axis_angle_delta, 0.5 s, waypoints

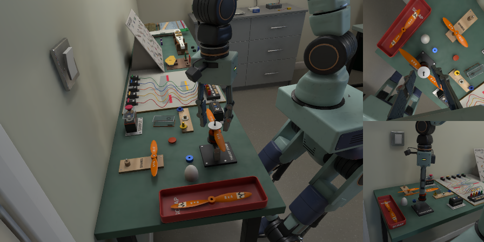R 388 49 130, -1 0 -100, 79 -61 -1, 52. Camera 567 540 494, -15 -81 -57, -97 23 -8

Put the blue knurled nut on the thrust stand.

position: 0.2 0.0 2.6; rotation: 0.01 0.00 1.00 2.7
